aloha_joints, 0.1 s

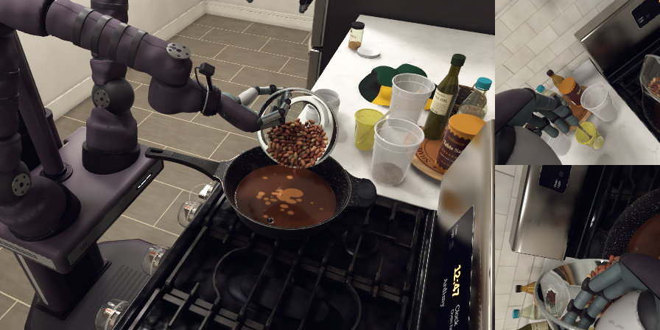R joints -97 38 -76 109 114 15 24, 577 165 281, 51 86 7, 70 -37 -61, 0, tips 11 33 140, 22 47 138, 4 47 138, -12 45 136, -28 50 121. L joints 5 -8 14 80 -21 73 2, 480 356 406, 0 0 -100, -100 0 0, 114, tips 15 24 137, 21 -109 141, 4 -109 140, -13 -110 136, -28 -111 118. Torso joints 476. Camera 830 -597 760, -31 70 -65, 91 41 0
[0.089, -0.142, 0.247, 1.392, -0.360, 1.280, 0.043, 1.00, 0.015, 0.024, 0.137, 0.021, -0.109, 0.141, 0.004, -0.109, 0.140, -0.013, -0.110, 0.136, -0.028, -0.111, 0.118, -1.693, 0.667, -1.329, 1.900, 1.998, 0.258, 0.415, 0.00, 0.011, 0.033, 0.140, 0.022, 0.047, 0.138, 0.004, 0.047, 0.138, -0.012, 0.045, 0.136, -0.028, 0.050, 0.121, 0.476]

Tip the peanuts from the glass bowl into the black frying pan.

[0.089, -0.142, 0.247, 1.393, -0.360, 1.279, 0.043, 1.00, 0.015, 0.024, 0.137, 0.021, -0.109, 0.141, 0.004, -0.109, 0.140, -0.013, -0.110, 0.136, -0.028, -0.111, 0.118, -1.698, 0.686, -1.377, 1.938, 2.130, 0.330, 0.422, 0.00, 0.011, 0.059, 0.129, 0.019, 0.033, 0.130, 0.005, 0.040, 0.135, -0.012, 0.041, 0.134, -0.028, 0.049, 0.120, 0.477]
